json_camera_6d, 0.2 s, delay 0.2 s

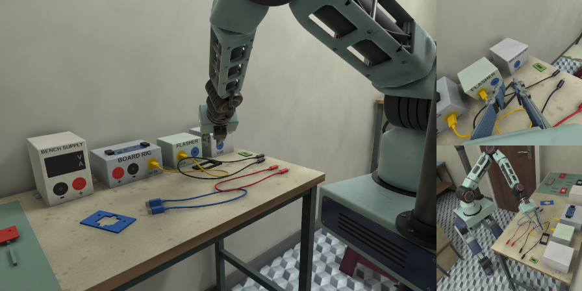R -16 -19 928, -10 34 93, 99 -9 14, 24. Camera 340, -4 -96 -28
{"arm": {"position": [-0.016, -0.019, 0.928], "rotation": [-0.132, -0.935, 0.329, 0.986, -0.090, 0.140], "gripper": 0.024}}

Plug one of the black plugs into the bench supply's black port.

{"arm": {"position": [0.033, -0.018, 0.937], "rotation": [0.047, -0.943, 0.331, 0.989, -0.002, -0.146], "gripper": 0.024}}
